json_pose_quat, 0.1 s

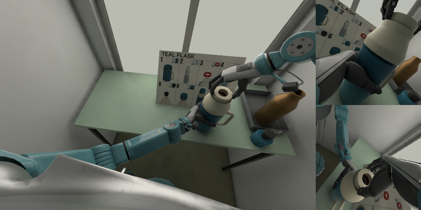R 496 -142 267, 0 -1 -100, 11 99 -1, 59, tips 15 10 125, 24 84 125, 6 84 125. L 487 -148 110, 22 -93 -31, -97 -23 0, 96, tips 16 -1 126, 22 -117 115, 5 -115 122. Camera 132 18 642, 55 14 -82, 25 -97 0
{"right": {"position": [0.496, -0.142, 0.267], "rotation": [0.000, -0.056, -0.998, 0.006], "gripper": 0.059, "thumb": [0.015, 0.010, 0.125], "index": [0.024, 0.084, 0.125], "middle": [0.006, 0.084, 0.125]}, "left": {"position": [0.487, -0.148, 0.110], "rotation": [0.365, 0.633, -0.503, 0.462], "gripper": 0.096, "thumb": [0.016, -0.001, 0.126], "index": [0.022, -0.117, 0.115], "middle": [0.005, -0.115, 0.122]}}

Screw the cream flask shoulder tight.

{"right": {"position": [0.498, -0.143, 0.266], "rotation": [0.002, -0.228, -0.974, 0.003], "gripper": 0.044, "thumb": [0.017, 0.035, 0.121], "index": [0.022, 0.072, 0.124], "middle": [0.007, 0.069, 0.123]}, "left": {"position": [0.486, -0.148, 0.107], "rotation": [0.364, 0.635, -0.503, 0.460], "gripper": 0.084, "thumb": [0.014, -0.046, 0.123], "index": [0.023, -0.104, 0.119], "middle": [0.003, -0.081, 0.125]}}
